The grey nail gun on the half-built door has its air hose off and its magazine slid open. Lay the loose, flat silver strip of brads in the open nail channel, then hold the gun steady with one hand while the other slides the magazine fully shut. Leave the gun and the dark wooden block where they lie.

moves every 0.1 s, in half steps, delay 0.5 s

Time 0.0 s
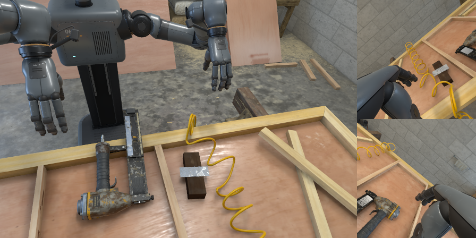C547 R432608353500600500528500404096t517487622i529606624m506607625r482607621e345593401 L540620417500600500472500596096t517513622i529394623m506393625r482393621e539631508

hold
Lm500502500
Lm500519499r501511501
Lm500544486r504542495
Li500501500m500556464r505563468
Lm500543457r504552450
Lm500519468r501525456
Lm500505486
Lm500502494r500501493
Li500501501m500500495r500500495
L498508488t500494502i499511502
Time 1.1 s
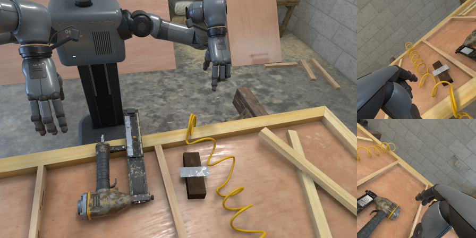C547 R432608353500600500528500404096t517487622i529606624m506607625r482607621e345593401 L540620417500600500472500596080t517513622i529394624m506437611r486435615e539631508

L496520467t500489502i498517500
L493534443500502500500t500488502i499514499
L489546423t500489500i499510493
L486552413t500490494i500510486
L487554411498502501500t500491491i499510486
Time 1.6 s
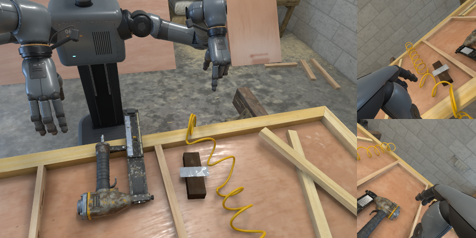C547 R432608354500600500528500404096t517487622i529606624m506607625r482607621e345593401 L540620417500600500472500596070t517513622i529395624m506456576r487460568e539631508

L487556411t500489485i500503493
L487558413t500491490i500499500
L486558413497502499500t500492500i499507497m500500499r500500498
L486560413t500501500i500502498m500501500r500500499
L487562417496502500500t500498499i500503500
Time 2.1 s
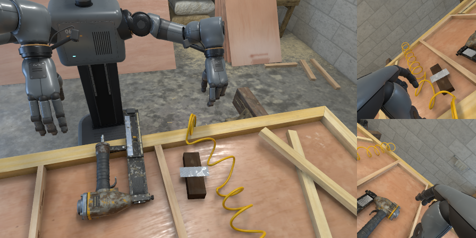C547 R432608353500600500528500404096t517487622i529606624m506607625r482607621e345593401 L538630401500600501473499596043t517497623i527417618m506456575r487460567e539628501

L488566421t501487492i499509497m500500498r500499498
L489574427498502501500t500499496i500499500m500500501r500500501
L489582433m500500501
L490582448497502499500
L493574464
